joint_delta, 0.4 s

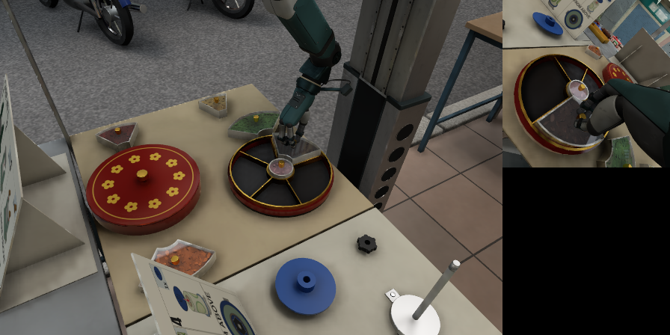R joints -18 98 124 -78 3, 272 86 65, -3 2 -100, 96 27 -2, 7, tips 16 31 125, 24 54 126, 7 54 125. Torso joints 965. Base. Camera 700 705 701, -31 -64 -70, -90 44 1

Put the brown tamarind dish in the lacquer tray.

R496513484503503493t501513497i499495498m499492496 B500500500
